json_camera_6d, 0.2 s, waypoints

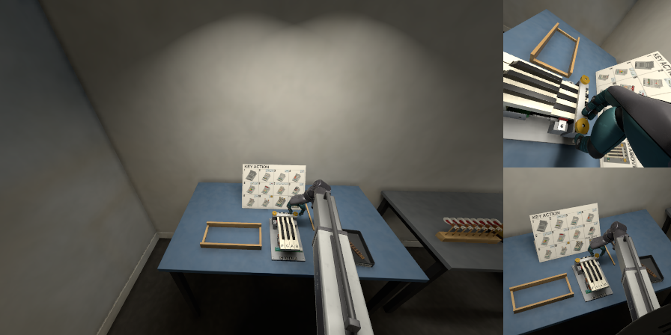R 254 261 971, 7 85 53, -90 -17 39, 34, tips 15 23 122, 24 72 123, 7 72 122, -9 31 78, -18 32 70. Base. Camera 872, 0 -83 -56
{"arm": {"position": [0.254, 0.261, 0.971], "rotation": [-0.422, 0.506, -0.752, -0.904, -0.167, 0.395], "gripper": 0.034, "thumb": [0.015, 0.023, 0.122], "index": [0.024, 0.072, 0.123], "middle": [0.007, 0.072, 0.122], "ring": [-0.009, 0.031, 0.078], "little": [-0.018, 0.032, 0.070]}, "base": [0.000, 0.000, 0.000]}

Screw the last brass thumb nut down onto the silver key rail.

{"arm": {"position": [0.254, 0.261, 0.970], "rotation": [0.400, 0.506, -0.764, -0.913, 0.286, -0.289], "gripper": 0.035, "thumb": [0.015, 0.022, 0.122], "index": [0.023, 0.072, 0.122], "middle": [0.007, 0.072, 0.122], "ring": [-0.009, 0.031, 0.077], "little": [-0.018, 0.032, 0.070]}, "base": [0.000, 0.000, 0.000]}
